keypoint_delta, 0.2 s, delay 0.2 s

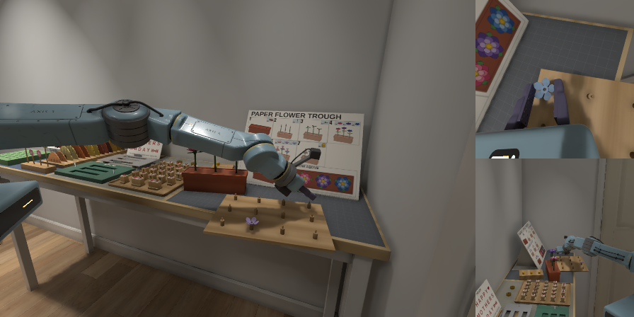R 203 248 546, 77 63 11, 14 0 -99, 32. Camera 1084, 0 26 97, 100 -2 0

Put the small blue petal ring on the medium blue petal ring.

R459468498480500535499500549
